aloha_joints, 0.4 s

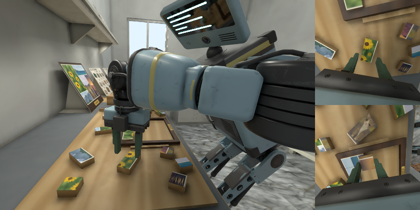R joints 145 21 -112 108 -73 72 -9, 453 -58 71, 0 0 -100, -100 1 0, 38. L joints 124 54 -89 105 92 -92 -62, 512 284 63, 0 0 -100, -92 40 0, 51. Torso joints 339. Base. Camera 488 651 291, -15 -96 -25, -99 14 4
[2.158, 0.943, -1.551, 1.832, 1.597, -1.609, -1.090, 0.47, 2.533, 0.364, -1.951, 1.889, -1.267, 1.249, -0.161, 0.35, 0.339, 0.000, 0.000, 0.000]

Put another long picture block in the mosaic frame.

[2.158, 0.943, -1.553, 1.831, 1.592, -1.613, -1.098, 0.47, 2.534, 0.366, -1.950, 1.939, -1.278, 1.237, -0.117, 0.27, 0.339, 0.000, 0.000, 0.000]
